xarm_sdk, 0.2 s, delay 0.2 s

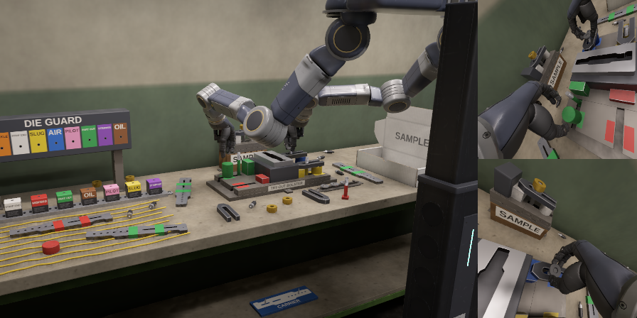R 563 36 114, 0 0 -100, 97 -26 0, 21, tips 15 29 124, 24 65 125, 7 67 125, -10 43 56, -22 41 51. L 565 307 128, 0 0 -100, -71 71 0, 51, tips 15 -13 125, 24 -80 126, 6 -80 126, -10 -40 66, -22 -39 60. Base. Camera -776 953 518, 85 -44 -27, -46 -89 1
right.set_servo_cartesian([562.9, 35.7, 114.0, 179.9, 0.2, 74.8])
right.set_gripper_position(190)
right.move_thumb(15.3, 29.5, 124.2)
right.move_index(23.8, 65.3, 125.2)
right.move_middle(6.6, 66.6, 125.0)
right.move_ring(-9.9, 43.1, 55.6)
right.move_little(-21.8, 41.4, 50.6)
left.set_servo_cartesian([565.3, 306.6, 127.6, -180.0, -0.2, -134.8])
left.set_gripper_position(456)
left.move_thumb(14.6, -13.5, 124.5)
left.move_index(23.5, -79.8, 126.0)
left.move_middle(6.4, -80.1, 125.8)
left.move_ring(-9.7, -40.4, 65.9)
left.move_little(-21.7, -38.8, 59.6)
base.move(0.0, 0.0, 0.0)

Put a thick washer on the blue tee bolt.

right.set_servo_cartesian([562.7, 35.7, 106.4, 179.9, 0.1, 74.8])
right.set_gripper_position(62)
right.move_thumb(16.0, 42.7, 120.7)
right.move_index(22.9, 59.9, 123.7)
right.move_middle(6.3, 59.8, 122.7)
right.move_ring(-10.1, 43.3, 55.5)
right.move_little(-21.4, 41.4, 50.5)
left.set_servo_cartesian([565.3, 306.7, 127.5, -180.1, -0.2, -134.8])
left.move_thumb(14.7, -13.1, 124.5)
left.move_index(23.5, -79.6, 126.0)
left.move_middle(6.5, -80.5, 125.8)
left.move_ring(-9.7, -40.4, 65.1)
left.move_little(-21.6, -38.7, 59.6)
